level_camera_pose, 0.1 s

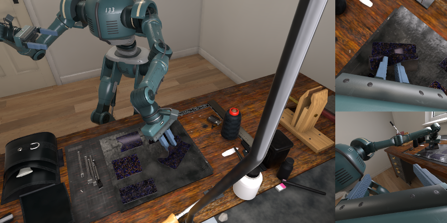R -523 389 961, 99 17 -1, -3 10 -99, 110. L -3 611 539, 41 90 -16, -60 13 -79, 19. Camera 649, -1 64 76, 100 2 0
R369597490599517499497510401110 L499653385541590484440513421019

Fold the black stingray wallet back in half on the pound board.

L500654385535591480448501414014
